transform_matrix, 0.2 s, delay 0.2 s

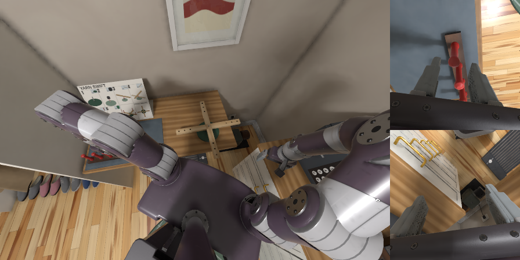R 325 -227 245, -1 1 -100, 0 100 1, 94. L 64 599 147, -1 7 -100, -97 -24 0, 46. Base. Camera 33 30 876, 43 20 -88, 42 -91 -1
right matrix: -1.000 -0.002 -0.008 0.325 -0.002 1.000 0.012 -0.227 0.008 0.012 -1.000 0.245; gripper: 0.094
left matrix: 0.243 -0.970 -0.014 0.064 -0.967 -0.244 0.070 0.599 -0.071 -0.004 -0.997 0.147; gripper: 0.046
base: 0.000 0.000 0.000

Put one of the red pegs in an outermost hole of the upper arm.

right matrix: -1.000 -0.002 -0.008 0.325 -0.002 1.000 0.012 -0.228 0.008 0.012 -1.000 0.245
left matrix: 0.247 -0.969 -0.019 0.064 -0.966 -0.248 0.074 0.598 -0.077 0.000 -0.997 0.143
